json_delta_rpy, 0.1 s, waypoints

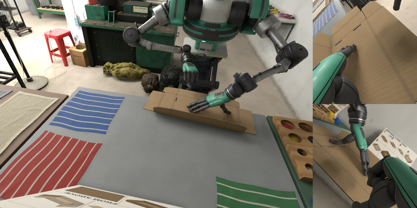R 363 -54 836, 48 12 -87, 83 25 50, 16, tips 15 10 125, 21 42 64, 5 40 64, -10 37 58, -28 36 54. L 493 44 792, 2 4 -100, 2 100 4, 96, tips 16 37 105, 26 -144 96, 9 -156 99, -18 -145 97, -38 -124 85. Base. Camera 1157 -123 1357, -75 -12 -65, -19 98 5

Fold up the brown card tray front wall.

{"right": {"position": {"x": 0.3, "y": 7.3, "z": -26.3}, "rotation": {"roll": 0.0, "pitch": 0.4, "yaw": -0.2}, "grip": 0.16, "thumb": {"thumb_x": -0.1, "thumb_y": -0.1, "thumb_z": 0.0}, "index": {"index_x": 0.0, "index_y": 0.0, "index_z": -0.1}, "middle": {"middle_x": 0.0, "middle_y": 0.0, "middle_z": -0.1}, "ring": {"ring_x": 0.1, "ring_y": 0.1, "ring_z": 0.0}, "little": {"little_x": 0.3, "little_y": 0.1, "little_z": 0.0}}, "left": {"position": {"x": -2.7, "y": 2.5, "z": -9.2}, "rotation": {"roll": 1.0, "pitch": 0.2, "yaw": -0.5}, "thumb": {"thumb_x": -0.8, "thumb_y": -0.7, "thumb_z": 1.3}, "index": {"index_x": 0.1, "index_y": -0.1, "index_z": 0.1}, "middle": {"middle_x": 5.9, "middle_y": 11.1, "middle_z": 11.3}, "ring": {"ring_x": -0.6, "ring_y": -0.3, "ring_z": -0.1}, "little": {"little_x": -0.9, "little_y": -1.7, "little_z": -3.4}}, "base": {"forward": 0.7, "left": 0.0, "turn_left": 0.0}}
